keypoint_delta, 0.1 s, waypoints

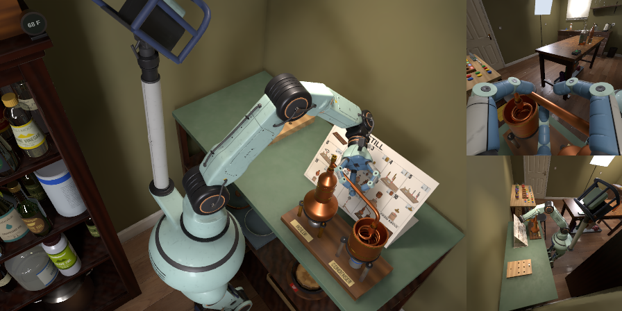R 357 954 697, -22 17 -96, -80 53 28, 38, tips 0 -28 133, 22 11 132, -25 14 133. Base. Camera 2157, 0 75 66, 100 0 0

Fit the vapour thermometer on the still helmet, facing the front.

R501500501503498498496503500t500498499i503502500m499501500 B500499500
